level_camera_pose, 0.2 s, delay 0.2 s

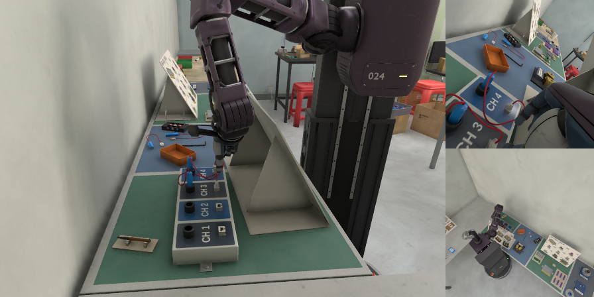R -12 349 678, -10 99 8, -4 -9 100, 14, tips 12 20 104, 13 59 105, 6 36 62, -8 34 55, -18 34 49. Base. Camera 460, 0 41 91, 100 0 0
R497587420490599508496491600014t500500500i500500500m500500500r500500500l500500500 B500500500

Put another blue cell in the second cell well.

R497583418490599506499494600014r500500501
